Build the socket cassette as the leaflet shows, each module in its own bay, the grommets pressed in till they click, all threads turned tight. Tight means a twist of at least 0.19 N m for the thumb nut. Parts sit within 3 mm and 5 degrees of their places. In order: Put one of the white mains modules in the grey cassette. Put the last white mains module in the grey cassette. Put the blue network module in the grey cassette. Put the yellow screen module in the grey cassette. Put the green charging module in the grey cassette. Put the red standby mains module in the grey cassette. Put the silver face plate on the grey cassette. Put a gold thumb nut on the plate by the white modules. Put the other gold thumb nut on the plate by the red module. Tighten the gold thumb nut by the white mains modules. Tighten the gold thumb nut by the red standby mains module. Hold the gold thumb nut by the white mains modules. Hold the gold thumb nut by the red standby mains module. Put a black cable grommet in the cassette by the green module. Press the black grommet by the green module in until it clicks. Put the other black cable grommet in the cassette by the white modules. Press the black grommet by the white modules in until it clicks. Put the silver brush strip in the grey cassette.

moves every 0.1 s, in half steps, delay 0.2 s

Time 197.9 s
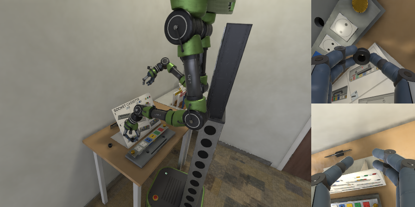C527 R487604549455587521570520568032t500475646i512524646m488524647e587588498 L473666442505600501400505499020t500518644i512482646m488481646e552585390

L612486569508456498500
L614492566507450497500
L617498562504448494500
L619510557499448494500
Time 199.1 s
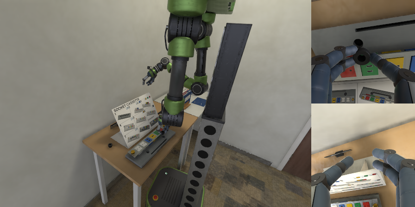C527 R487604549455587521570520568032t500475646i512524646m488524647e587588498 L525672470503600503424504435020t500518644i512482646m488481646e525589397

L502518499
hold
hold
hold
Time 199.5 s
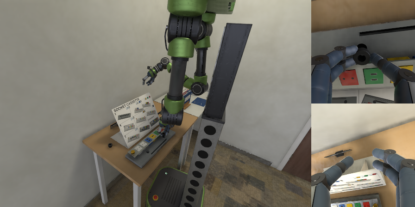C527 R487604549455587521570520568032t500475646i512524646m488524647e587588498 L526676470503600503425504435020t500518644i512482646m488482646e526589400

L502502499
L504504498
L504506498
L506506499
L506506499501500497500
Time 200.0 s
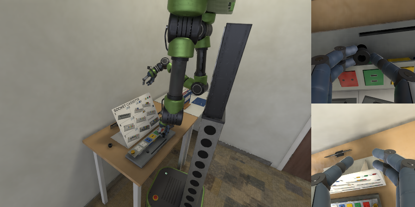C527 R487604549455587521570520568032t500475646i512524646m488524647e587588498 L527677470504600503425505435020t500518644i512482646m488482646e526589400

L505506497
hold
L501506497
L502508499
